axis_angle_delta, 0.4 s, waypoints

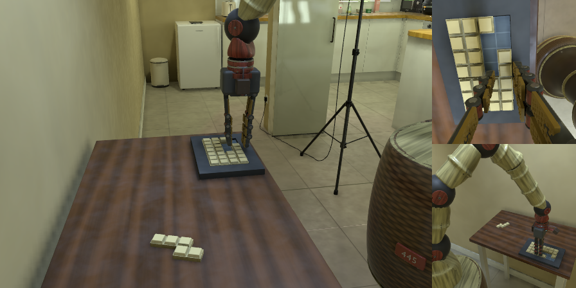R 309 -440 56, 2 -2 -100, -91 41 -2, 29. Camera 825 298 414, -48 -79 -39, -85 52 -1

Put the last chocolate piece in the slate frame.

position: 5.4 4.8 2.6; rotation: -0.33 -0.47 -0.82 23.1; gripper: 6.0
